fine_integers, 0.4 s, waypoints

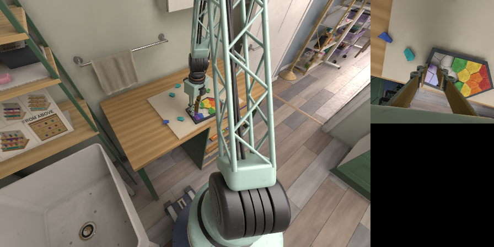R 563 -306 59, 0 0 -100, 12 -99 0, 33. Base. Camera 41 164 784, 50 -38 -77, -60 -80 0
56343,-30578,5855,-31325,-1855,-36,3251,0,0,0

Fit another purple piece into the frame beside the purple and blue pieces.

56143,-30382,5721,-31330,-1857,-47,1879,1,2,-1
